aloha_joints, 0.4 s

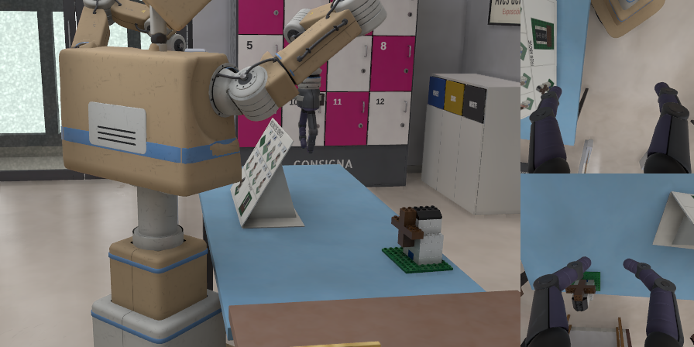R joints 139 35 -115 128 -69 32 133, 308 -241 296, 0 0 -100, 68 74 0, 44, tips 0 -31 146, 0 30 147. L joints 139 35 -116 128 -69 32 150, 309 240 295, 0 0 -100, -86 50 0, 126, tips 0 75 146, 0 -73 147. Torso joints 485. Base. Camera -1078 -1103 629, 78 57 -24, 59 -81 1
[2.422, 0.603, -2.019, 2.232, -1.205, 0.552, 2.623, 1.00, 0.000, 0.075, 0.146, 0.000, -0.073, 0.147, 2.420, 0.610, -2.015, 2.230, -1.210, 0.555, 2.314, 0.35, 0.000, -0.031, 0.146, 0.000, 0.030, 0.147, 0.485, 0.000, 0.000, 0.000]

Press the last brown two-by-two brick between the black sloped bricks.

done
